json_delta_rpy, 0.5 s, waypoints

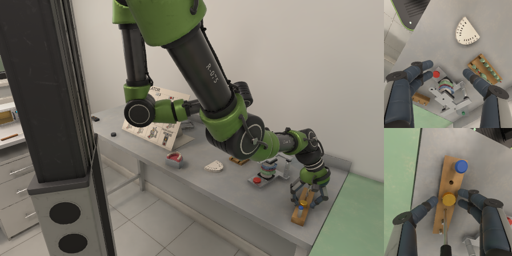R 602 -36 43, -8 5 -100, -85 52 9, 37, tips 0 -27 145, 12 26 147, -12 26 147. L 439 224 162, 0 0 -100, 34 94 0, 56, tips 0 37 146, 12 -36 146, -12 -36 147. Base. Camera 47 -609 639, 23 88 -41, 97 -25 0

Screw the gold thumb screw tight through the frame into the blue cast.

{"right": {"position": {"x": 0.0, "y": -0.1, "z": 0.0}, "rotation": {"roll": -0.2, "pitch": -0.2, "yaw": -0.4}, "grip": 0.21, "thumb": {"thumb_x": 0.0, "thumb_y": 5.0, "thumb_z": 0.0}, "index": {"index_x": 0.0, "index_y": -5.0, "index_z": 0.0}, "middle": {"middle_x": 0.0, "middle_y": -6.7, "middle_z": 0.0}}, "left": {"grip": 0.45, "thumb": {"thumb_x": 0.0, "thumb_y": -0.2, "thumb_z": 0.0}, "index": {"index_x": 0.0, "index_y": -1.0, "index_z": -0.2}, "middle": {"middle_x": 0.0, "middle_y": -0.5, "middle_z": 0.0}}, "base": {"forward": 0.0, "left": -0.1, "turn_left": 0.0}}
